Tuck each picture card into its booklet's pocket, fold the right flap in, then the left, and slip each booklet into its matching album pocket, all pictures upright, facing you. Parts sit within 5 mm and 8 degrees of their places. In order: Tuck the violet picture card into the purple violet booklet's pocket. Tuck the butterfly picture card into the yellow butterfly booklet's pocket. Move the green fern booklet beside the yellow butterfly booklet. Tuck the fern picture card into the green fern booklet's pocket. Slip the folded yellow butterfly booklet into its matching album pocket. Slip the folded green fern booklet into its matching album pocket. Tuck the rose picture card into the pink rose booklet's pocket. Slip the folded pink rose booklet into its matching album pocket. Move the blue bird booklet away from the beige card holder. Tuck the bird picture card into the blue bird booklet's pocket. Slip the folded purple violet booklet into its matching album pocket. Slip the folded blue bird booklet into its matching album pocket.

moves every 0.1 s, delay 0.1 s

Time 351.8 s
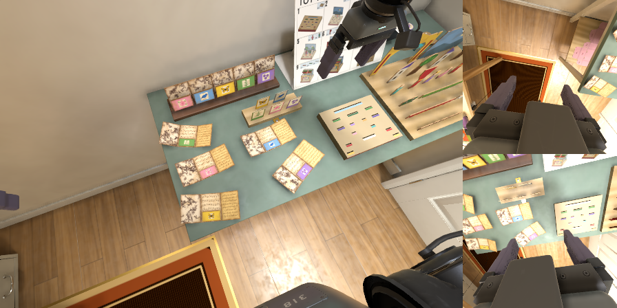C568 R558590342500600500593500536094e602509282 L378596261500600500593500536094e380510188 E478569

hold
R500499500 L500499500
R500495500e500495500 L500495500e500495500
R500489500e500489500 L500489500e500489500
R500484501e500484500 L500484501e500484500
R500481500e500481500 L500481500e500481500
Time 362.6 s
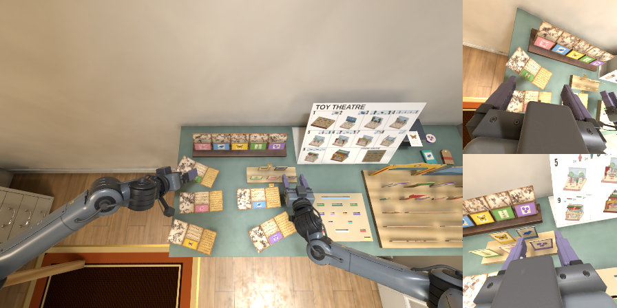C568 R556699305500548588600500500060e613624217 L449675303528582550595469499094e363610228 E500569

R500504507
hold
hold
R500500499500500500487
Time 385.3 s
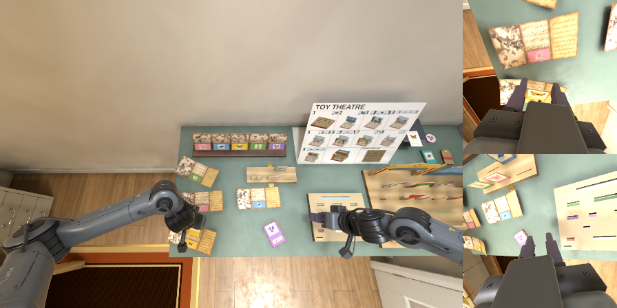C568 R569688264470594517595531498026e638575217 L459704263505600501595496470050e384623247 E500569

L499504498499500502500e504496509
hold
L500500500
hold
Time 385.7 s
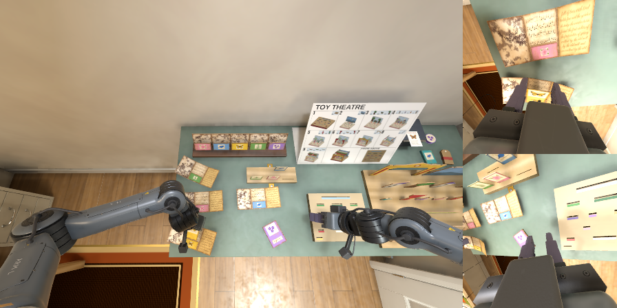C568 R569689264470594517595531498026e638576217 L457707261499600498595500470050e387622251 E500569

hold
L502507501500499500500e502499504
L504514502e504501504
L503513502
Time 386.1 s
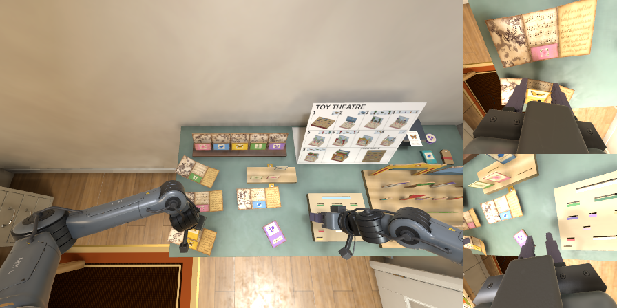C568 R569689264470594517595531498026e638575217 L458710262499600498596500471050e388622252 E500569

L501510500
L500507499
L500507499
L500509500500500500497
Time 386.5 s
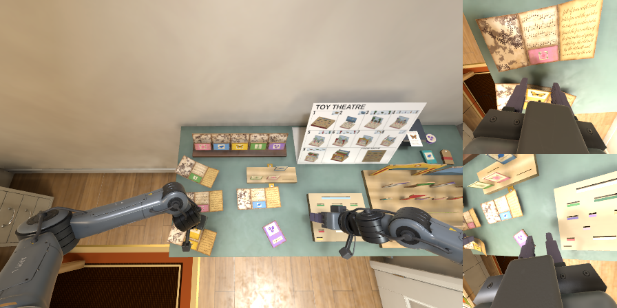C568 R569688264470594517595531498026e638575217 L458713262499600498596500471050e388623251 E500569

L501511503
L501512504
L501511503500500500510
L500506501501500500506
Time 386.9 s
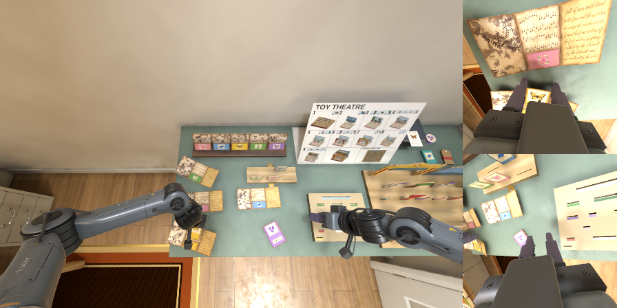C568 R569688264470594517595531498026e638575217 L459718263499600498596500471050e389624251 E500569

L500502500
hold
hold
hold
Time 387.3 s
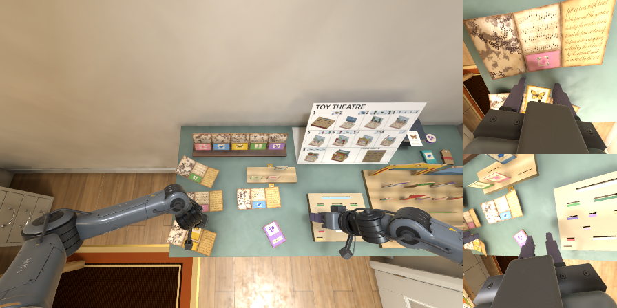C568 R569688264470594517595531498026e638575217 L459719263499600498596500471056e389624251 E500569

L500500501501500499500
L501499503507500497500
L502498505515500496500
L502498504518500495500
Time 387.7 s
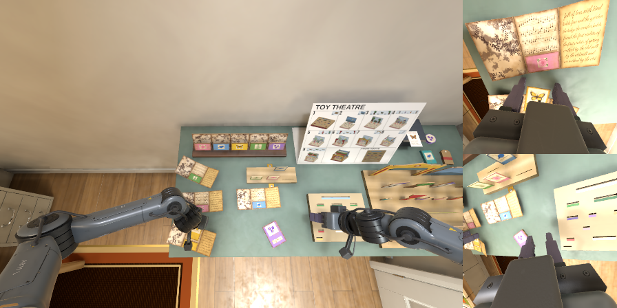C568 R569688264470594517595531498026e638575217 L459719265503600510596500471056e385623248 E500569

L502497504517500495500e478486493
L501497505517500495500
L501498506516500495460
L499500503511500496500
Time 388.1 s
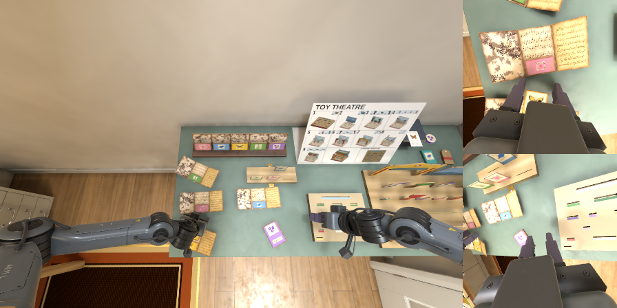C568 R569689264470594517595531498026e638575217 L460718266510594533596500471056e378618247 E500569

L499502502
hold
hold
L503503500500500500500
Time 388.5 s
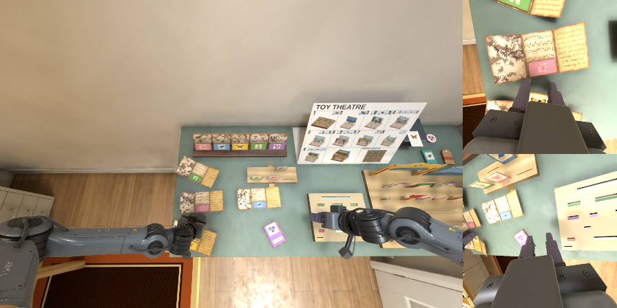C568 R569689264470594517595531498026e638575217 L459718267511592537596500471022e378617247 E500569

L502502500
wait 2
L501501498500501500500
L500499495
L499499491500501500500
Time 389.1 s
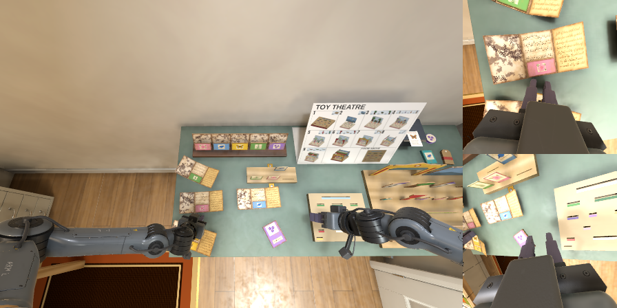C568 R569689264470594517595531498026e638575217 L460718266511592537595500470016e378617247 E500569

L497499491
L497500491
L497500492
L498500495
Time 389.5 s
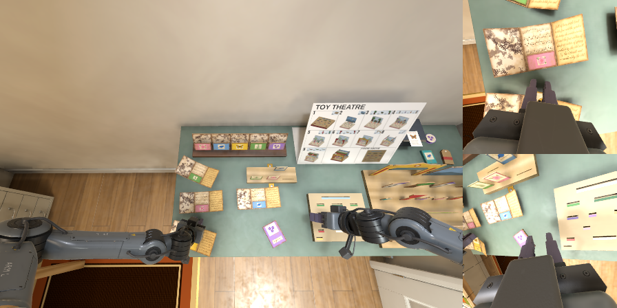C568 R569688264470594517595531498026e638575217 L459718263512592537595500470016e377617247 E500569

hold
hold
hold
L500500498
L500500497
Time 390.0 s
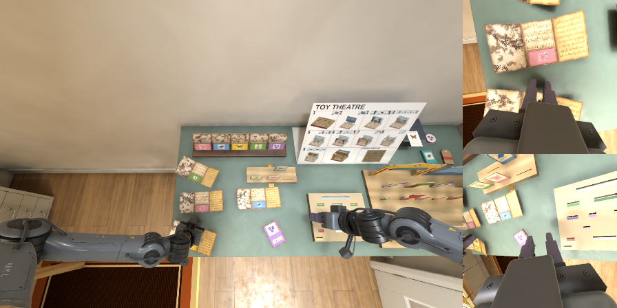C568 R569688264470594517595531498026e638575217 L458718261512592537595500470016e377617246 E500569

L499500494
L498500493
L497500491
L497500492
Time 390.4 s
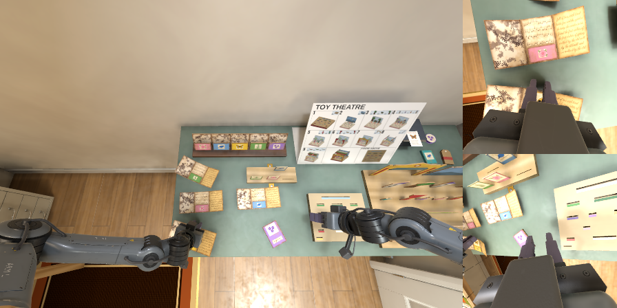C568 R569689264470594517595531498026e638575217 L457718259512592537595500470016e376617246 E500569

hold
hold
L500500500
hold
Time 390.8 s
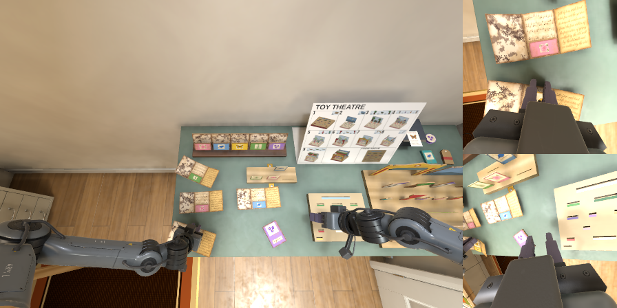C568 R569689264470594517595531498026e638575217 L457718257512592537595500470016e376617246 E500569

R498500499 L500498500
R485503496500501502500 L499490501498500498500e492492500
R469507492500502504500 L496481501496500496520e484484497
R456509489499502505500 L490478500493501493500
R451510486498503506500 L488479499490503490500
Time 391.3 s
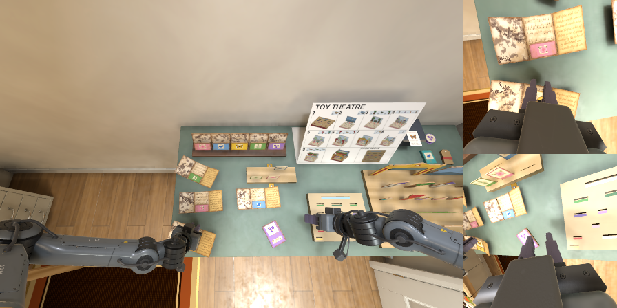C568 R562690262467593518594534497026e637579219 L456713257514593535595497470016e373613245 E500569

R448511485498503507500e488529520 L485480498488503489500
R448511485499503507500e486530520 L484482497487503488500
R448510486499503506500 L482486496487503488500
R448511485498504506500 L480491496487503488500
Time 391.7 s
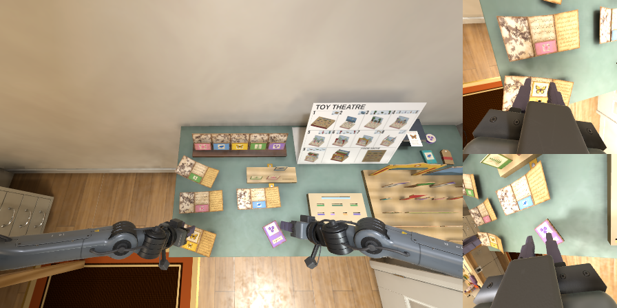C568 R540694256459590517590543492026e632591228 L450705256530594518592476468036e361600240 E500569

R448511485498504507500 L478496496488503488500
R448510485499503507500 L477500496488503488500
R448510485499503507500e472536509 L477505495487504488500
R448510486499503507500 L477508496488503488500
